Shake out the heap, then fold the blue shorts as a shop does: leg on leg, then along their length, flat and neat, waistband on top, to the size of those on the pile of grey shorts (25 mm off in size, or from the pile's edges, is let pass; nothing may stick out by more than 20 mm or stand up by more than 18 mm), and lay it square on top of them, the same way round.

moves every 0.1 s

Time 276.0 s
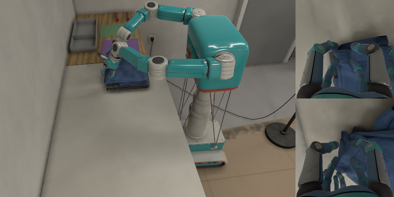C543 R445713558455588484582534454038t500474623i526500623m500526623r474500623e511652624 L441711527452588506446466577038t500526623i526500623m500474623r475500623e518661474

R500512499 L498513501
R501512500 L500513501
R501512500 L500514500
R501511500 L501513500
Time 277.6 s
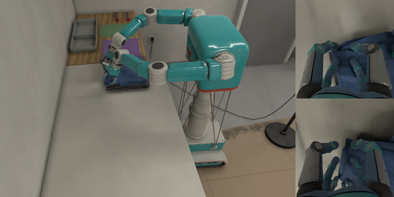C543 R437721557455588484582534454038t500474623i525500623m500526623r474500623e510659617 L442720524452588506447466577038t500526623i526500623m500474623r475500623e518666470

R499497500 L502497499
R500492500 L501493500
R501486500 L501486500r499500501
R502479502 L503479499
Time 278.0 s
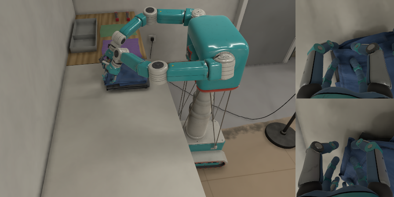C543 R437717557455588484582534454038t500474623i526500623m500526623r474500623e510657617 L443717524452588506446466577038t500526623i526500623m500474623r474500623e518665469

R504474504 L504473498
R506470505 L506470496
R507469506 L507468496
R507472505 L506472496
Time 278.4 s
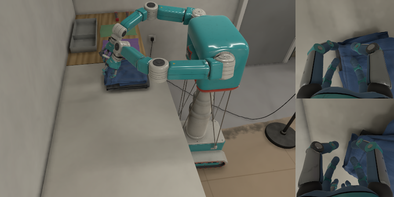C543 R439705559455588484582534454038t500474623i526500623m500526623r474500623e511651621 L445705522452588506446466577038t500526623i526500623m500474623r473500624e518658465

R506476503 L504477497r501500499
R504486502 L502486499
hold
hold
hold
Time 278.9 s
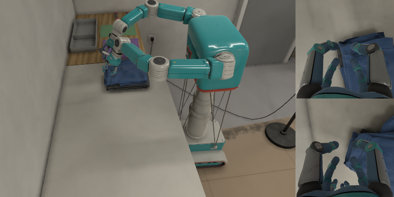C543 R440701560455588484582534454038t500474623i526500623m500526623r474500623e512648623 L445700522452588506446466577038t500526623i526500623m500474623r475500623e518655464

R505497502501499500500 L505497500501496499500
R508496504503498499500 L509496500503492498500
R510495506503497499500e502491505 L512495500504490498500
R511495506503497499500e502492506 L513495499504490498500
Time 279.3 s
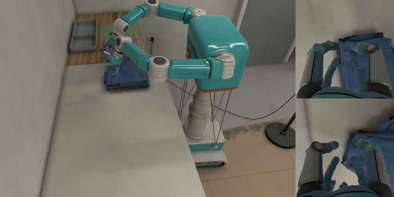C543 R443700561456589486584534457038t500474623i526500623m500526623r474500623e512646625 L448699522454588505439464570038t500526623i526500623m500474623r475500623e518654463

R511494507504497499500 L513494500505489498500
R511494507504497499500 L513495500505489498500
R512493507504497499500 L513495500505488498500
R513494507504497499500 L514494500505488497500
